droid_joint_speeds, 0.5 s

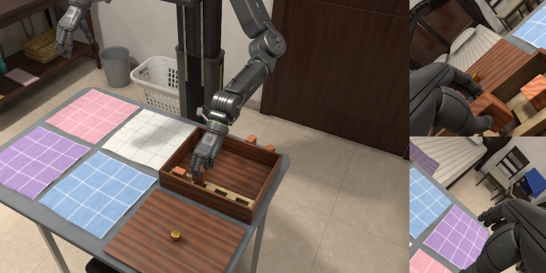R joints 113 26 -114 109 67 -67 91, 532 -44 333, 0 0 -100, 100 0 0, 81, tips 13 -10 103, 18 89 104, 3 90 105, -11 90 102, -24 88 86. L joints 19 44 -20 77 41 -36 8, 596 406 91, 22 0 -98, -98 -1 -22, 20, tips 13 -23 104, 19 -56 105, 5 -55 105, -9 -36 47, -19 -35 43. Torso joints 871. Base. Camera 1212 767 848, -65 -37 -66, -49 87 0

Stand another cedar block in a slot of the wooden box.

[0.00, 0.00, 0.00, 0.00, 0.00, 0.00, 0.00, 0.00, 0.000, 0.000, 0.000, 0.000, 0.000, 0.000, 0.000, 0.000, 0.000, 0.000, 0.000, 0.000, 0.000, 0.000, 0.000, 0.01, -0.02, -0.03, -0.07, 0.04, 0.07, -0.07, 0.93, -0.001, 0.001, 0.002, 0.000, 0.000, 0.000, 0.001, 0.002, -0.001, 0.000, 0.000, 0.000, 0.000, 0.000, 0.000, 0.000, 0.000, 0.000, 0.000]
